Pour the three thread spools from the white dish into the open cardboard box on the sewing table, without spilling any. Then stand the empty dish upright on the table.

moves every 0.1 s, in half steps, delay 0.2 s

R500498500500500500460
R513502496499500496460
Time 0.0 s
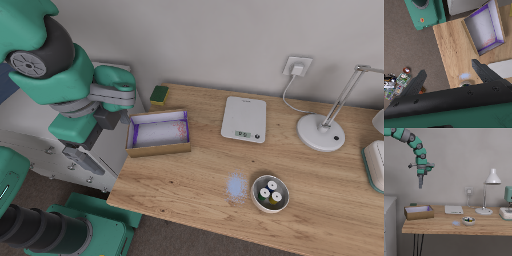C555 R457585300499600501525500597110e406486293

R534512490499500490460
R560524482496498484460
R580532474494498479460
R593540470492498474460
R600544469494496470479
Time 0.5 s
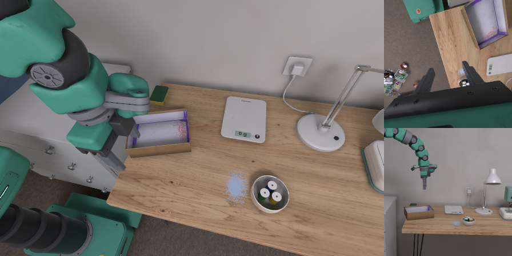C555 R468590296509600498524500597037e412491293

R603546469492494469500
R601548471492492469500
R601550473494492470500
R600548472495492469500
R597552475495490469500
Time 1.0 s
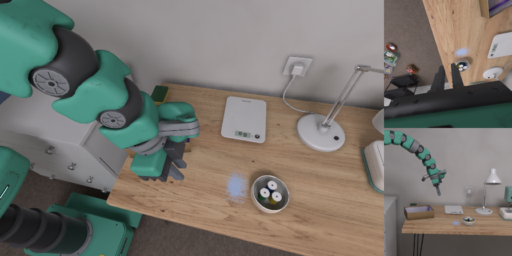C555 R496603288534594493519500598016e425504292

R598554476494490467500
R598554479495488466500
R595558482497488467500
R593558482498486469500
R590564487498484469500
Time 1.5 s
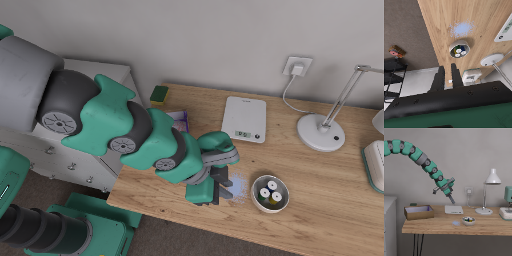C555 R522618282558581494511500599016e440523288

R582566488500486467500
R574568494501486469500
R559562499501486472500
R547548500501488477500
R525532501500492486500
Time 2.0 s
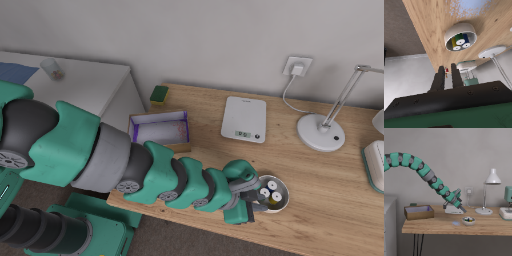C555 R544635279577564502498500600016e452548280

R508512500
R499502501500498497500
hold
hold
hold
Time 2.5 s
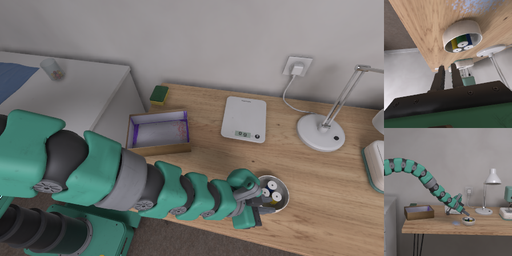C555 R547640279581559505494500600016e454555278

hold
hold
R497494500
hold
hold
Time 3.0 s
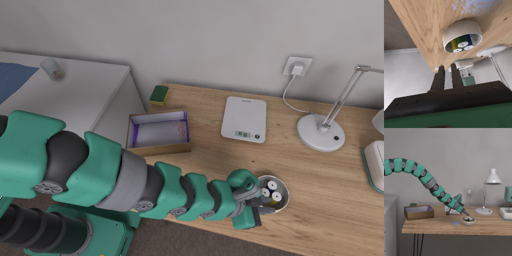C555 R547640279581559505494500600016e454555278

hold
R511518503500506500500
R524538505501514499500
R530550505500518497500
R528544501500518497500
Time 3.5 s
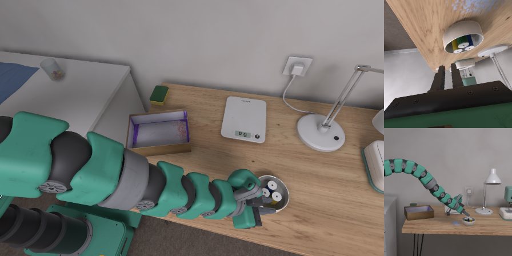C555 R550644280581559501499499600016e456560280

R524546499500512500500
R524538499499506499500
R520532501
R516528502
R514514500
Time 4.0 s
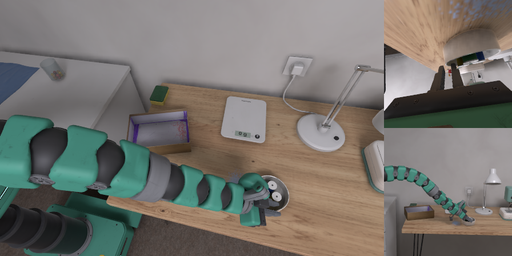C555 R556657280581559494508500600016e460575285

R507512502
R501506499
R500498500
hold
hold
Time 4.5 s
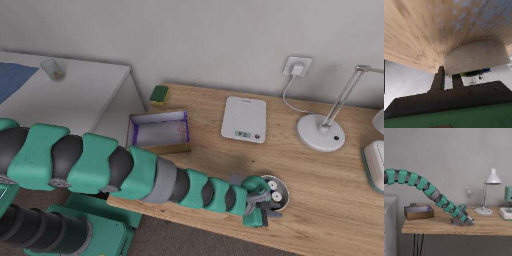C555 R559660280581558494508500600016e461579286

hold
hold
hold
R500494500
hold
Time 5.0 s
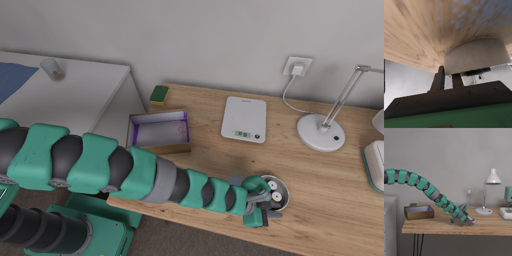C555 R559660280581558494508500600016e461579286

hold
hold
R500496500500500500484
hold
hold
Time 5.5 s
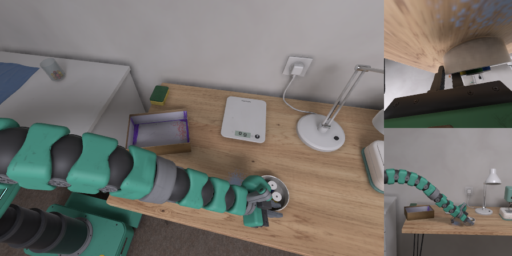C555 R559659280581558494508500600016e461579286

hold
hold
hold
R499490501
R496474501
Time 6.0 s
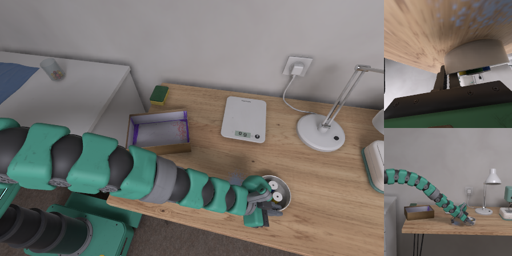C555 R559659279581559494508500600007e461579286

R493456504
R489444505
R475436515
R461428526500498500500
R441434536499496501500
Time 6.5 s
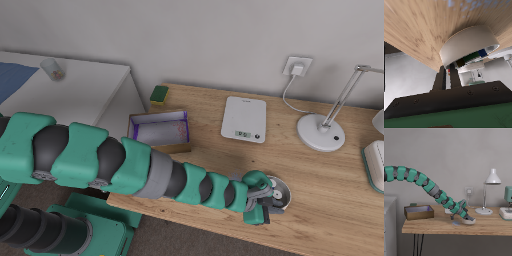C555 R556648281581558494508500600004e459568286

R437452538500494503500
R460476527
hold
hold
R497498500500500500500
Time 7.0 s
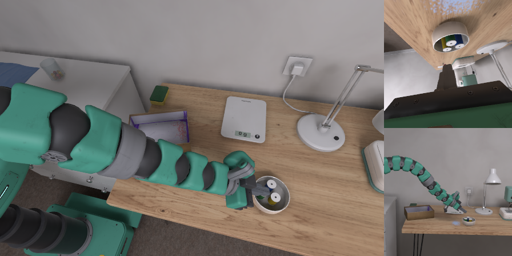C555 R546638288581558496505500600000e453554289

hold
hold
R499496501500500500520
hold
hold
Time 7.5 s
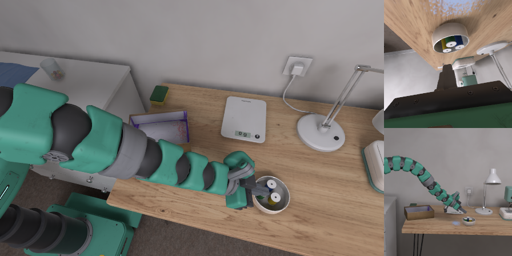C555 R546638288581558496505500600000e453554289

hold
R500500497
R503510483500506500500
R508524468500514500500
R512534466500520500500
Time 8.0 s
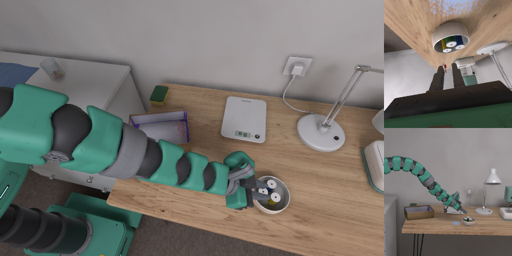C555 R546639287581558495506500600020e453555288

R516538474500522500500
R522540482500518500500
R523544487500510500500
R524542491
R523530492499502499500
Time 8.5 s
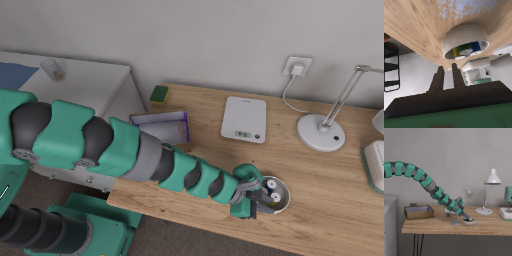C555 R551651280579560483521500598020e457568292

R517528495
R519520496
R513516499
R508512500
R506502500
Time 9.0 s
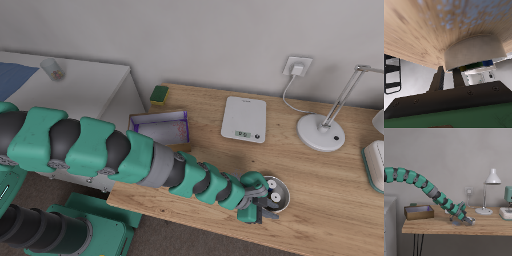C555 R556659279579559482522500598020e460578293

hold
hold
R500496500500500500480
hold
hold
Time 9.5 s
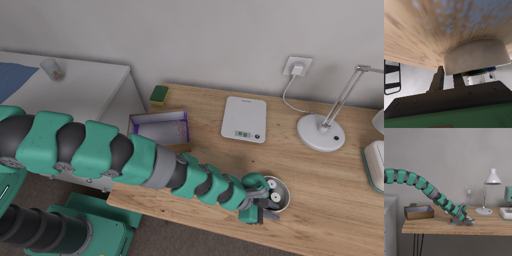C555 R557660279579559482522500598020e460580293

hold
R499494501
R496480501
R493462504
R480448511
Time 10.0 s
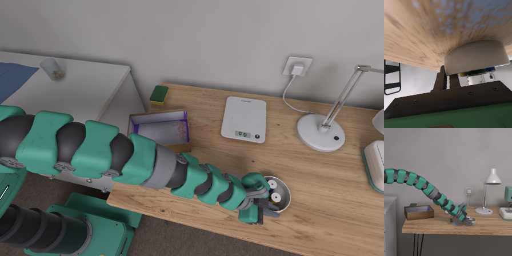C555 R557659279579559482522500598008e460579293

R465444519500498500500
R448440532500494500500
R431442543500492500500
R419450554500490500500
R412458555501490501500
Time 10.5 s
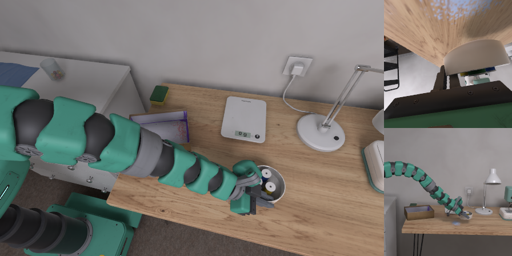C555 R546645286580558486518500598008e454560294

R409468561500488503500
R409472561499488501500
R406484564500488503500
R406482564499488501500e454464521
R406484564491486503500
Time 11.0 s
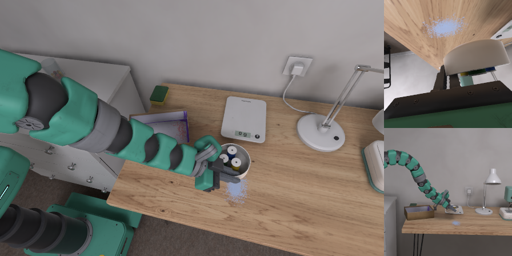C555 R523636302581558494507500600008e442544299

R407482565486484502500
R407486565481484504500
R412482564482484501500
R413488562482484501500
R420492556484486501500
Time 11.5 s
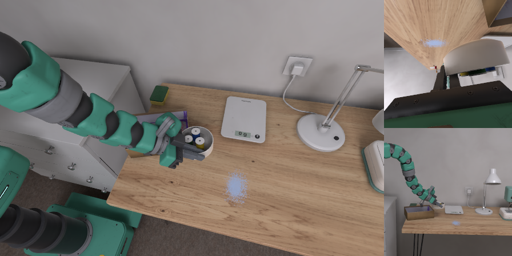C555 R498632319581559499492513599008e428535313

R435494545490492501500
R452494531494496500500
R473498518
hold
R499498501
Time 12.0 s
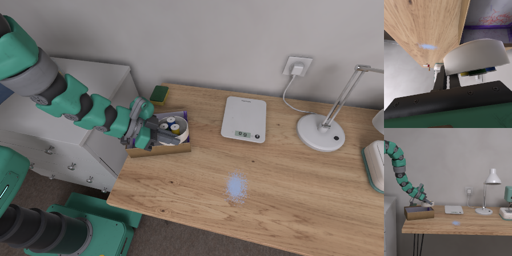C555 R483631330581559500485521597008e417533325

hold
R496496501
R488494508490496501500
R478490518479494501500
R471486525472492499500
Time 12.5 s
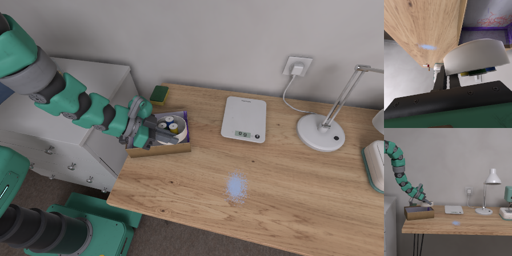C555 R482631330580560499483524596008e416532328

R471484525467490500500
R474484525466490502500e435504577
R474486525465490500500
R480484522465488500500
R485484522465488500500
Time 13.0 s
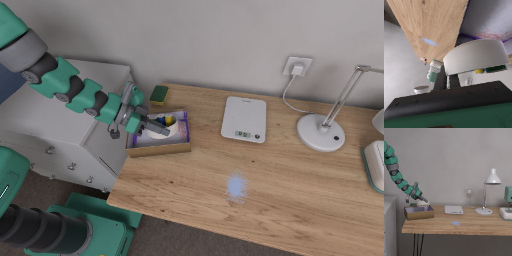C555 R475628336581558489475551583008e399533348

R491484520466490499500
R492486518466490499500
R497486514466488499500
R501486513465488500500
R501488513465488500500
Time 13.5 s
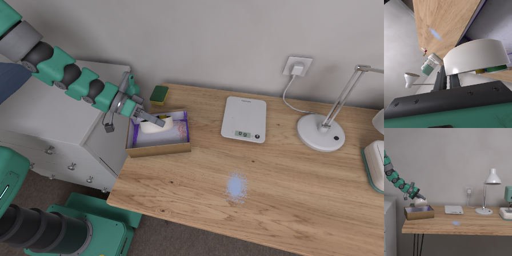C555 R473625341582553480467574559008e388537359

R501488513465488500500
R502490514465488500500
R502490514465490500500
R501492516466490499500
R500496514466488499500
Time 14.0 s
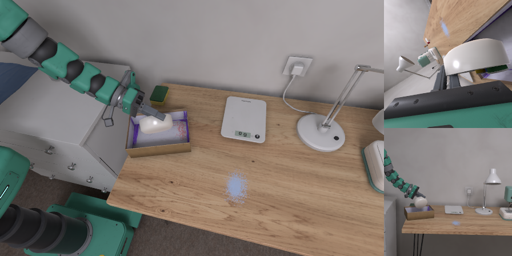C555 R474622345585546472462588528008e390538362

R500498514463488499500
R499498517465488500500
R501498518465488500500
R499502517465488500500
R498506518466488499500
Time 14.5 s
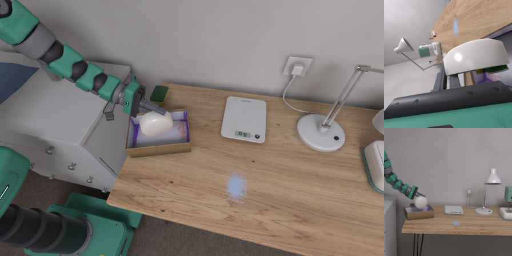C555 R474622349588536468460592494008e390543367

R498504516466488499500
R498504516465488500500
R498504516465488500500
R498506516465488500500
R497508514466488499500
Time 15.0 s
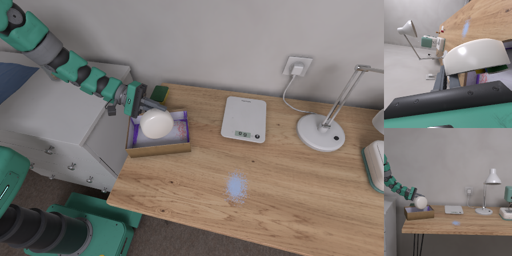C555 R474624353591525468463584460008e389552372

R497508514469490499500
R497504511472492499500
R498502510475492499500
R497500508480494499500
R498500504
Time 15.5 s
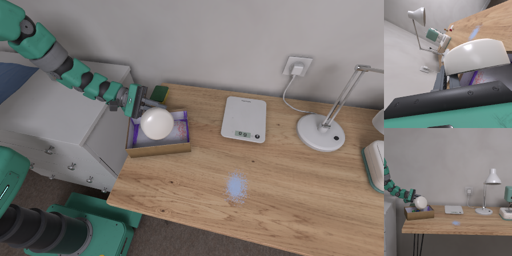C555 R474626357594517471468569435008e387559375

R499500501497498500500
hold
hold
hold
hold
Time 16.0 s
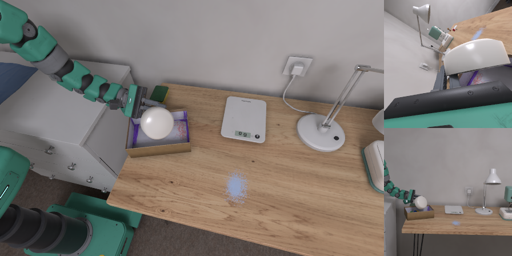C555 R473627357595515472469566432008e387560375

hold
hold
R500500500
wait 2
R499496499
hold
R500492494511504500500
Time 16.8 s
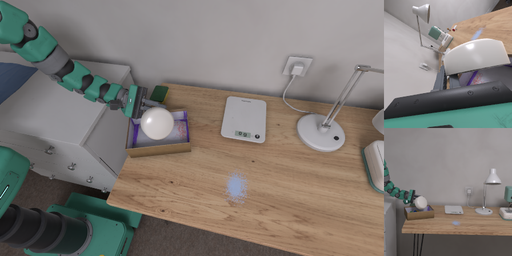C555 R473627357595515472469566432008e387561375

R500486492523508501500
R502480487530510499500
R503478486533512500500
R503476483535512500500
R501476483537512501500
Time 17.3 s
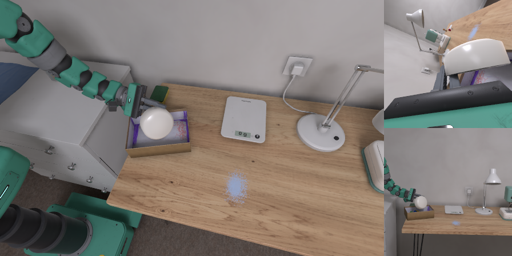C555 R474624355593521469465579449008e388554373

R501480480537512501500
R503480480535514500500
R509482478535514500500e505468479
R516486474535514500500
R528492465535516500500
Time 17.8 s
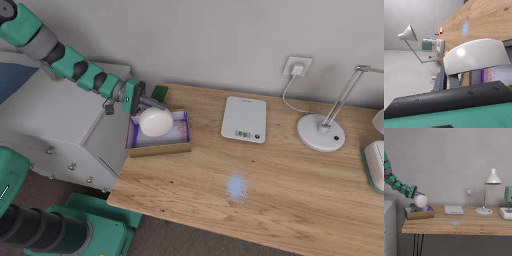C555 R475619349589532467461590483008e390543368

R535496459535518500500
R545500452534518498500
R554500446534516498500
R561502440534516498500
R564502437534516498500
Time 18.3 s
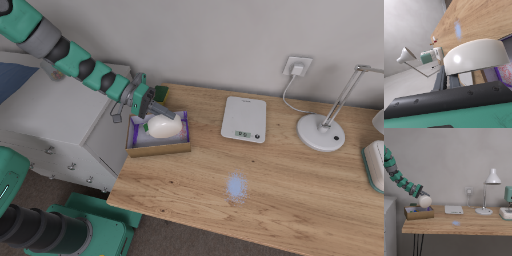C555 R486619338584542465462591519008e402537357

R567504437533518497500
R568504436534518495500
R570504437534516495500
R568504438534516495500
R567506440534516495500
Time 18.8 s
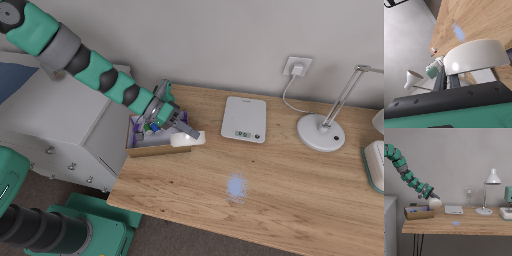C555 R504621321579551466471580552008e420535339

R565508441534516495500
R567510443536516494500
R567510443534516493500
R564512443534516493500e547520436
R567512445534516493500
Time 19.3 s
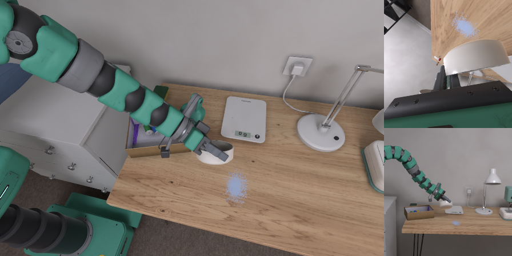C555 R522624305576557470486560579008e436537320

R568516447533516491500
R564528448533516491500
R565540452534516490500
R565550452534516490500
R559558458534516490500
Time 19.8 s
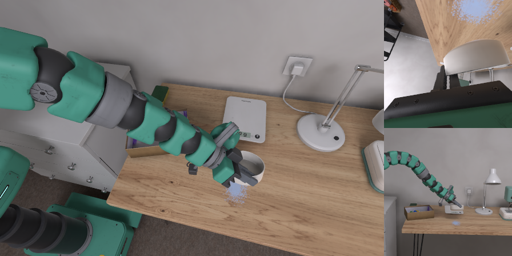C555 R540631290576560475504534594008e449546303

R551558466531514490500
R542554474529512490500
R535552478527512491500
R529552487519508493500
R524552491510504496500
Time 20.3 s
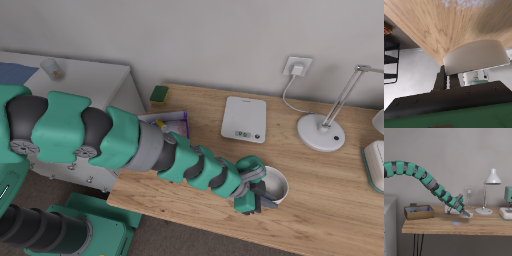C555 R553646280578560481520505598008e458564292

R514550495
R506542500
R500530503
R498520504
R498510504
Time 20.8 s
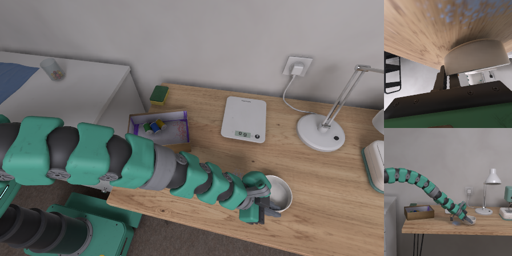C555 R557658278578559482522501598008e461577289

hold
hold
hold
R499498501501500499534
hold
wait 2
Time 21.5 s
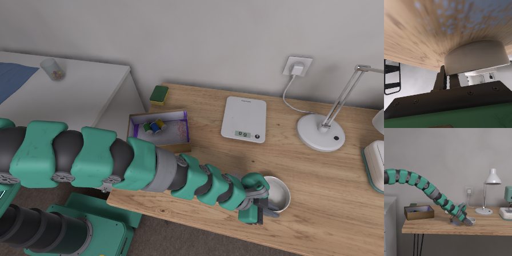C555 R557660279579559482522500598008e461579289

hold
hold
R496486501
R490470501
R480448505
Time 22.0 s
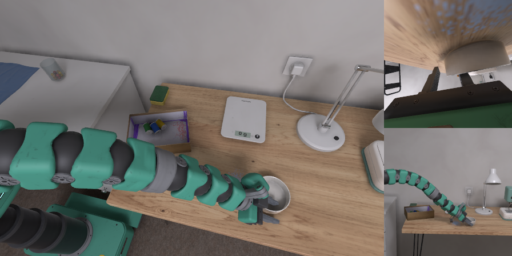C555 R557659279579559482522500598042e461578289

R469430508
R457412510
R444410511
R446414510499500501500
R450430508
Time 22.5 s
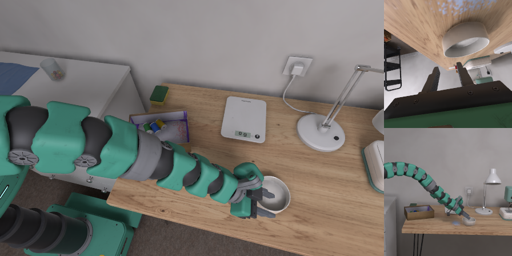C555 R547641281579559483521500598042e454558292

R464452506
R481476504e483480511
Re494500503
hold
hold
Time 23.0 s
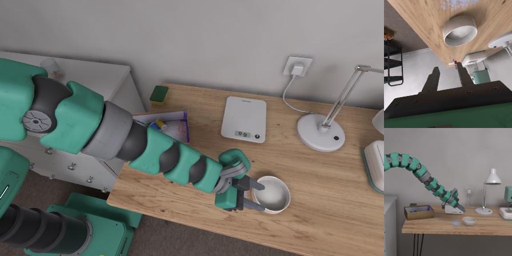C555 R540631282579559482521501598042e447548296

hold
hold
hold
R499496501
hold
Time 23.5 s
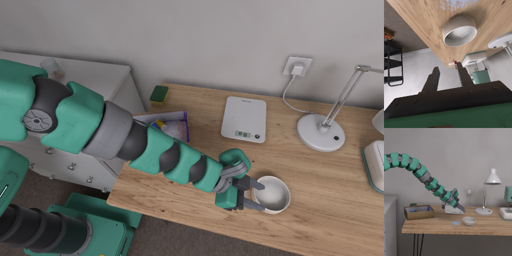C555 R540631282579559482522500598042e447548296

hold
hold
hold
hold
hold
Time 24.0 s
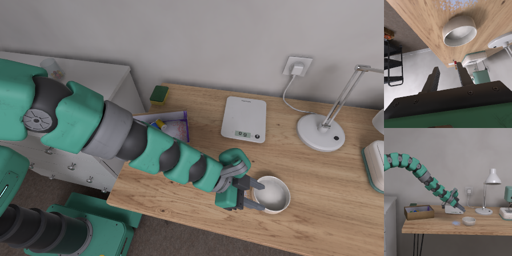C555 R540631282579559482522500598042e447548296

done
